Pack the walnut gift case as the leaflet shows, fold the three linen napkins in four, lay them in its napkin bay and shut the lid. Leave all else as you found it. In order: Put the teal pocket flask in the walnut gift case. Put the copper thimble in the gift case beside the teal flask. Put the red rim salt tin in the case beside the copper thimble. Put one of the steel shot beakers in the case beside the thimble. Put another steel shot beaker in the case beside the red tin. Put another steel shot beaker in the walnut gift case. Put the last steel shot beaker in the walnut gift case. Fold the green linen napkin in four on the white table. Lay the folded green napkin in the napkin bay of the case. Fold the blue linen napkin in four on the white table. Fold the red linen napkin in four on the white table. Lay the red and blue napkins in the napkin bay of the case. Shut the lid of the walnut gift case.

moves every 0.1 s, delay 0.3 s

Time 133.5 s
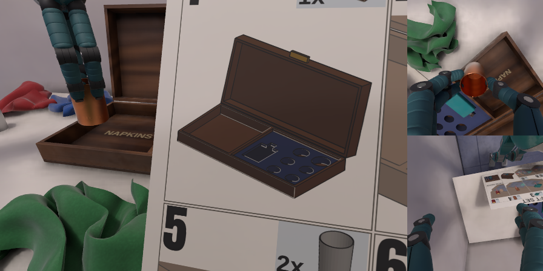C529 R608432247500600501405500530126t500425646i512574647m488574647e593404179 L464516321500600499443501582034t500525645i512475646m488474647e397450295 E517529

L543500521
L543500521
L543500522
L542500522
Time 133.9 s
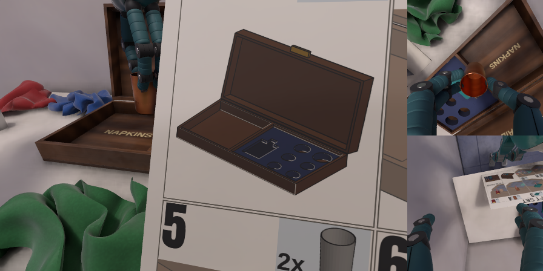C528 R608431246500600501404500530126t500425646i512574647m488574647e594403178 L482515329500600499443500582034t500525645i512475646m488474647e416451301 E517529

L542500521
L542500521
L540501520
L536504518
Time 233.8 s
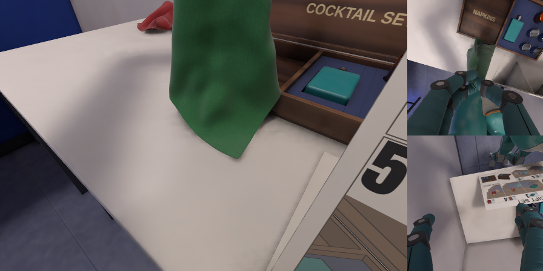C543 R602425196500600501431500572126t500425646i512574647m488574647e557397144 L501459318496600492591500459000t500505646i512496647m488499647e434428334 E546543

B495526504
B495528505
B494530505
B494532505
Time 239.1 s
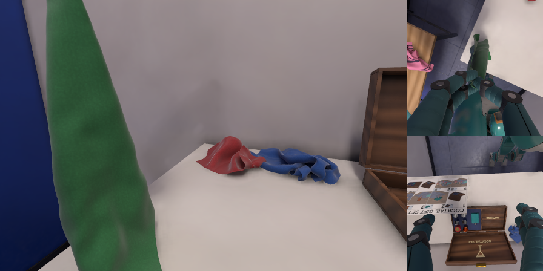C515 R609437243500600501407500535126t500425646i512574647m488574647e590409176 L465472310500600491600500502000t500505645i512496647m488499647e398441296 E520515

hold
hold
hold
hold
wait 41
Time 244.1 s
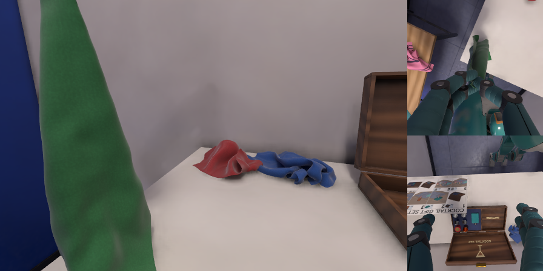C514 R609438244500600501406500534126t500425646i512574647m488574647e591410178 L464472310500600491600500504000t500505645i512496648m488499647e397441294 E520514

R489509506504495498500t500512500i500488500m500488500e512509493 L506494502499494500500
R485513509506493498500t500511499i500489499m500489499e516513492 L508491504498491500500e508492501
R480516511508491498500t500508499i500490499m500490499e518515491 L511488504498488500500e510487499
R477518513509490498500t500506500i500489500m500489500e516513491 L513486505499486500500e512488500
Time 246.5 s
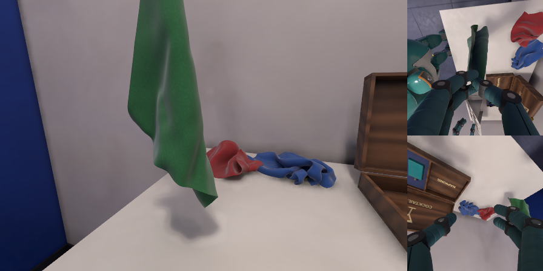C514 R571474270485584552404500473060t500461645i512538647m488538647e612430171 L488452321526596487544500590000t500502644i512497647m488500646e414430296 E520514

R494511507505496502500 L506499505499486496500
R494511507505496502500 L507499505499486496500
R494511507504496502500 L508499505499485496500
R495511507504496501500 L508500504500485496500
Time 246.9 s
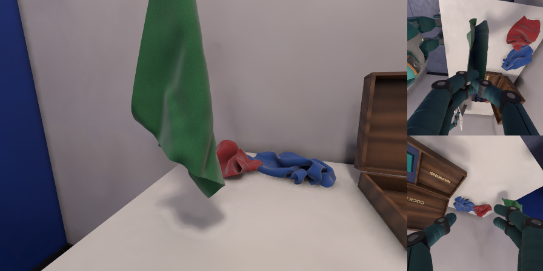C514 R568478273480580557406500467060t500461645i512538647m488538647e613431172 L491452323533594492524500597000t500502644i512498647m488500646e412429296 E520514

R494511507504496501500 L507500505500486496500
R494511506504496502500 L506499505500486496500
R494511507504496502500 L507499505500486496500
R494511507505496502500 L507499504501486496500
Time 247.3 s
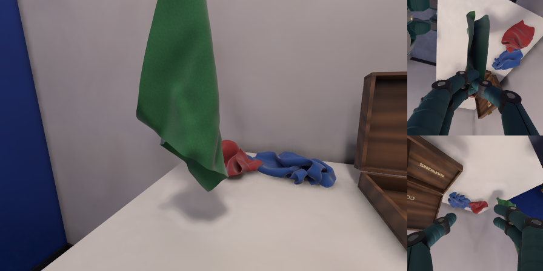C514 R566483276475576560408500461060t500461645i512538647m488538647e613431174 L495451325540592499502500600000t500501644i512498646m488500646e411429295 E520514

R494511507505496502500 L507499504501486496500
R494511506504496502500 L507499505501486496500
R494511507504496502500 L508499505501486496500
R495511507504496503500 L508499505501485496500
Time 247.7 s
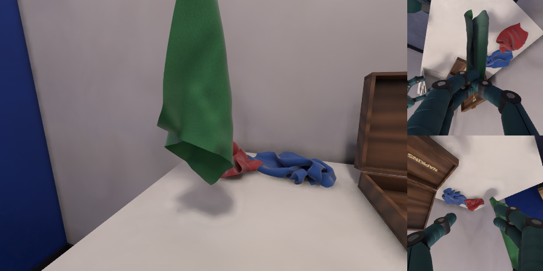C514 R563488279469571563410500456060t500461645i512538647m488538647e613430176 L498451327544589508481500598000t500501643i512498646m488500647e409428294 E520514

R495511507504496503500 L507499504502486497500
R495511507504497502500 L507499504502486497500
R494511507504497502500 L508499504502486496500
R494511506504496503500 L507500505502486496500
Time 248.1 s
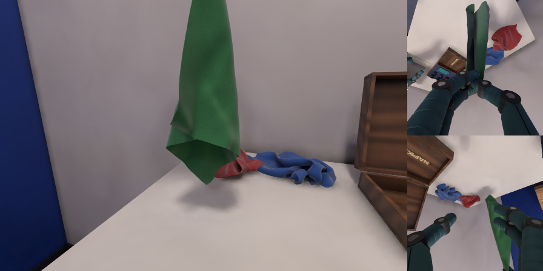C514 R561493282463566565413500451060t500461645i512538647m488538647e613430180 L501450330546586520460500592000t500500643i512499646m488500647e409427293 E520514

R495511507504496503500 L507499505502486497500
R495511507504496502500 L508499504503485497500
R495511507504496502500 L509499504503485497500
R495511507504496503500 L508499504503486497500
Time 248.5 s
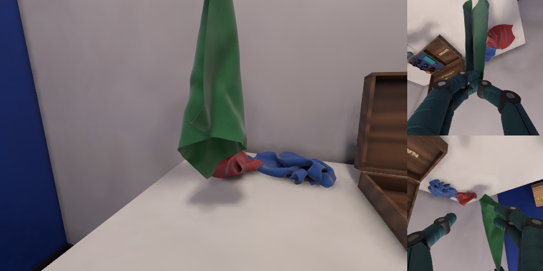C514 R558497285457561567416500446060t500461645i512538647m488538647e614431186 L504450332545583532442500582000t500500643i512499646m488500647e411425292 E520514

R495511507503496503500 L508499504503486497500t500482489
R495511506503496503500 L508499504503486498500
R495509506503497502500 L507499504503488498500
R496508505503498502500 L506500503502490498500
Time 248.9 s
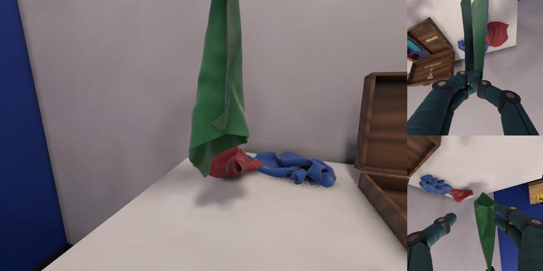C514 R555502288451555567419500441060t500461645i512538647m488538647e617437191 L508450334541580544426500567000t500499643i512499646m488500647e414422291 E520514

R497505504502498501500 L503500503502492499500
R499504502501499501500 L502500502501495500500
hold
hold
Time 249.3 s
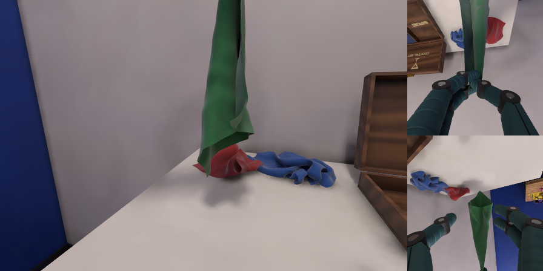C514 R553506291446551567422500438060t500461645i512538647m488538647e619443194 L510449336534577554416500554000t500499643i512499646m488500647e419420291 E520514

hold
hold
hold
hold
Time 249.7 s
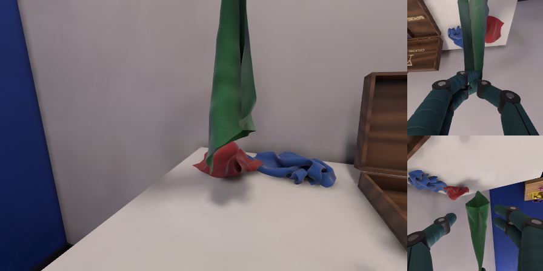C514 R553507291446550567422500437060t500461645i512538647m488538647e620444194 L511449336533577555414500551000t500499643i512499646m488500647e419419291 E520514

hold
hold
hold
hold
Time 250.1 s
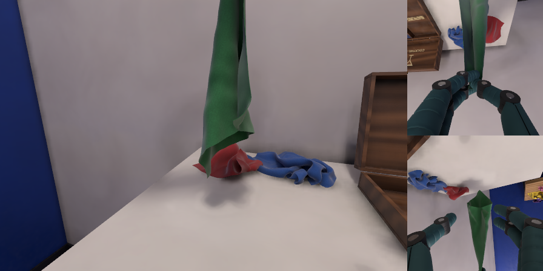C514 R553507291446550567422500437060t500461645i512538647m488538647e620444194 L511449336533577555414500552000t500499643i512499646m488500647e419419291 E520514

hold
hold
hold
hold
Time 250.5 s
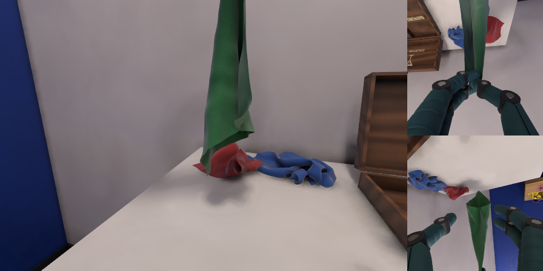C514 R553507291446550567422500437060t500461645i512538647m488538647e620444194 L511449336533577555414500552000t500499643i512499646m488500647e419419291 E520514

hold
hold
hold
hold
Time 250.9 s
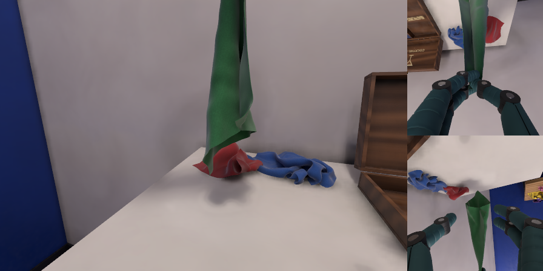C514 R553507291446550567422500437060t500461645i512538647m488538647e620444194 L511449336533577555414500552000t500499643i512499646m488500647e419419291 E520514

hold
hold
hold
hold
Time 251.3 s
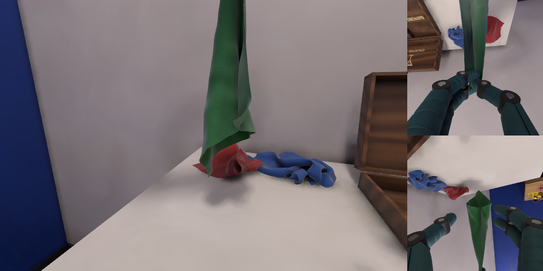C514 R553507291446550567422500437060t500461645i512538647m488538647e620444194 L511449336533577555414500552000t500499643i512499646m488500647e419419291 E520514

hold
hold
hold
hold
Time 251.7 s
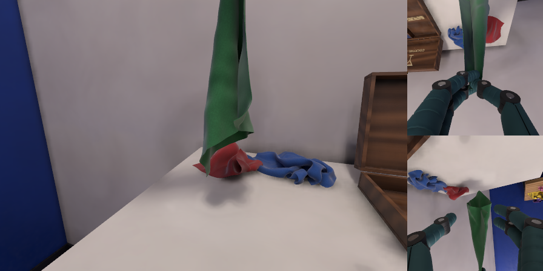C514 R553507291446550567422500437060t500461645i512538647m488538647e620444194 L511449336533577555414500552000t500499643i512499646m488500647e419419291 E520514

hold
hold
hold
hold
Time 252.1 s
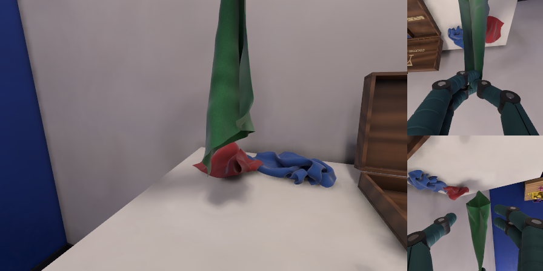C514 R553507291446550567422500437060t500461645i512538647m488538647e620444194 L511449336533577555414500552000t500499643i512499646m488500647e419419291 E520514

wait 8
R499500501t500506500i500494500m500494500 L501500500
R498500502500501500500t500509500i500492500m500492500 L501500500500499499500
R497499503499503501500t500507499i500495499m500495499 L502500501
R497499504498504501500t500502500i500498500m500498500 L503500502500499500500
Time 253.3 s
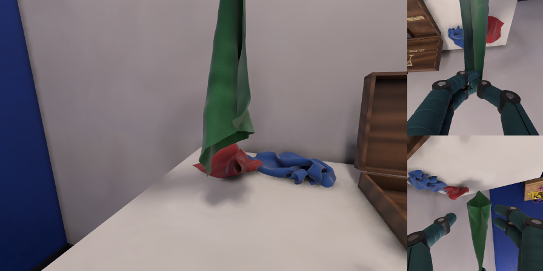C514 R553507291446550567422500437060t500461645i512538647m488538647e620444195 L511449336533577555414500552000t500499643i512499646m488500647e420419291 E520514

R497499505497504501500t500504500i500495500m500495500 L504500502500499500500
R497499505497504501500 L504500501500498500500
R497499505498505501500t500504500i500495500m500495500 L504500501
R498500505498505501500t500508498i500494499m500494499 L503500502501499500500
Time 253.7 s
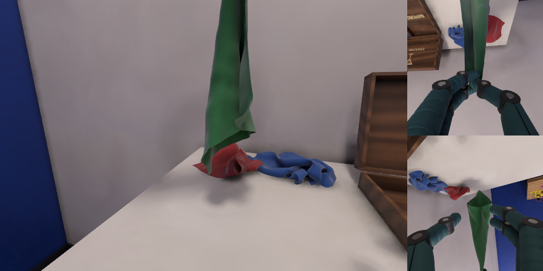C514 R552506293448551568420498441046t500468645i512531646m488531646e615436199 L512449337532577555414500550000t500499643i512499646m488500647e421419291 E520514

R498499505497505501500t500501500i500499500m500499500e484482511 L503500502
R497499505497505501500t500506499i500495499m500495499 L504500501500498500500
R497499505498504501500t500497502i500501501m500501501 L504500501
R497499505498504501500t500497501 L504499502
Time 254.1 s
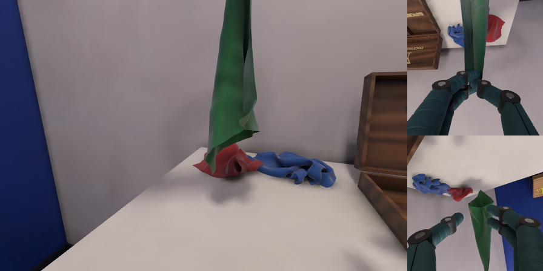C514 R551506295452553570416494447032t500475644i512525646m488525646e609429203 L513449338531576556413500549000t500499643i512499646m488500647e423419291 E520514

R498499505498505501500e493496507 L504500502500499499500
R497499505498505502500e499500504 L503500502500498499500
R497499505498505502500i500501500m500501500e501503504 L504500502
R497499505498504502500e501502504 L504501501501499500500
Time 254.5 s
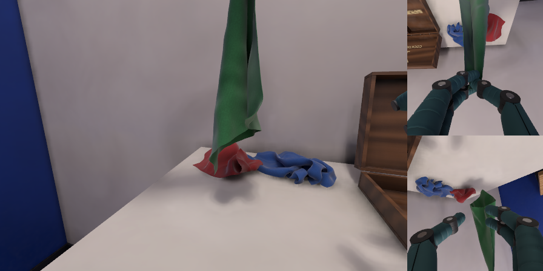C514 R550505297456555571412491452034t500474645i512525647m488525647e604424207 L515449338531576557412500547000t500499643i512499646m488500647e425418292 E520514

R497499505498504502500e501503504 L504500501501499500500e504497498
R497499505498505502500e502504504 L503499501500498500500e505496497
R497499505499505502500e503504503 L503499501
R498500505498505502500e503506504 L504501502500499500500
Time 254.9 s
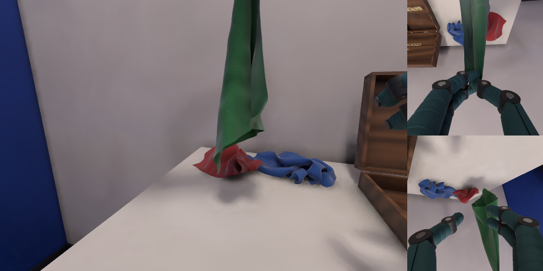C514 R549505299459556572410487459036t500473645i512526647m488526647e604425209 L517449339530576558411500546000t500499643i512499646m488500647e427418292 E520514

R498499506498505502500e502505504 L504501502500499500500
R497497506499505502500e502505504 L504499501500498500500
R497499505499504502500e502506505 L503500501
R497500504498504503500e503506504 L504501502500499500500
